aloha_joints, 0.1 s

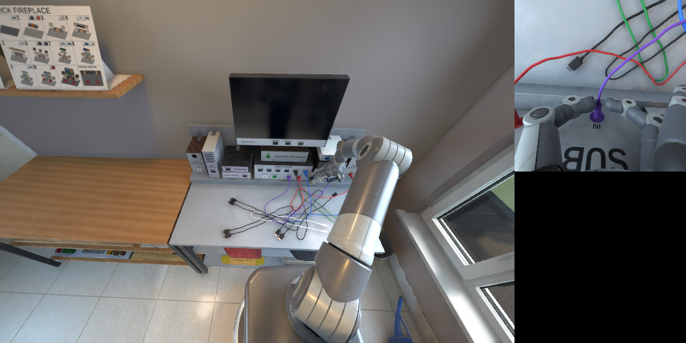R joints 37 61 16 72 -30 53 -119, 680 -314 93, 8 0 -100, 6 100 0, 13, tips 0 -19 158, 30 123 159, 0 17 160, -30 117 163. Torso joints 812. Base. Camera 19 154 921, 68 -3 -74, -4 -100 0
[0.645, 1.060, 0.276, 1.254, -0.531, 0.922, -2.071, 0.09, 0.000, -0.019, 0.158, 0.030, 0.123, 0.159, 0.000, 0.017, 0.160, -0.030, 0.117, 0.163, 0.812, 0.000, 0.000, 0.000]

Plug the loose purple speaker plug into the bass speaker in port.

[0.660, 1.017, 0.280, 1.292, -0.524, 0.941, -2.071, 0.11, 0.000, -0.022, 0.158, 0.030, 0.125, 0.157, 0.000, 0.020, 0.160, -0.030, 0.132, 0.150, 0.812, 0.000, 0.000, -0.001]
